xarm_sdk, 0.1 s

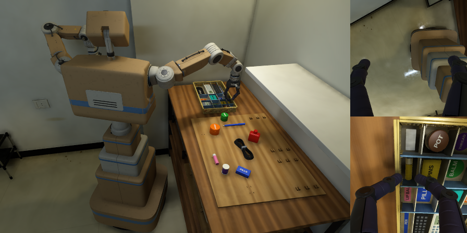R 382 -652 58, 1 0 -100, -32 95 0, 20, tips 0 -18 146, 0 18 147. L 306 270 165, 0 0 -100, 0 -100 0, 126, tips 0 75 146, 0 -74 147. Base. Camera -973 -532 882, 78 15 -60, 20 -98 1
right.set_servo_cartesian([382.2, -651.7, 58.0, -179.9, 0.4, -161.2])
right.set_gripper_position(132)
right.move_thumb(0.0, -18.4, 146.0)
right.move_index(0.0, 17.8, 146.8)
left.set_servo_cartesian([306.3, 270.1, 164.8, 180.0, 0.2, 0.2])
left.set_gripper_position(850)
left.move_thumb(0.0, 74.6, 146.0)
left.move_index(0.0, -74.0, 146.6)
base.move(0.0, 0.0, 0.0)

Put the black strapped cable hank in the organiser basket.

right.set_servo_cartesian([382.2, -652.3, 59.9, -179.9, 0.4, -161.2])
right.set_gripper_position(134)
right.move_thumb(0.0, -17.6, 145.9)
right.move_index(0.0, 18.0, 146.8)
left.set_servo_cartesian([306.5, 270.0, 164.8, 180.0, 0.2, 0.2])
base.move(0.1, 0.0, 0.0)
